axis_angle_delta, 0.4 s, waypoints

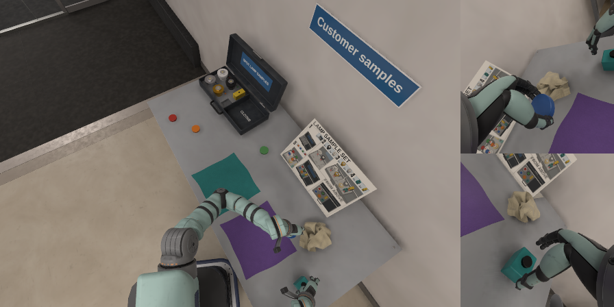R 513 43 81, 0 0 -100, 86 50 0, 75, tips 13 -4 105, 18 83 105, 3 83 106. L 480 253 171, 0 0 -100, -100 0 0, 44, tips 13 -11 104, 18 -67 105, 3 -69 105. Base. Camera 221 166 1207, 3 43 -90, 99 -11 -2

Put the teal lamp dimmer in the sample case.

right position: 0.0 -0.1 -3.8; rotation: 0.99 0.00 0.10 0.3; gripper: 7.5; thumb: 0.0 0.0 0.0; index: 0.0 0.0 0.0; middle: 0.0 0.0 0.0
left position: 0.0 0.0 0.0; gripper: 2.9; thumb: 0.1 -1.7 -0.3; index: -0.1 1.1 -0.2; middle: 0.0 0.6 -0.1
base: 0.0 0.0 0.0
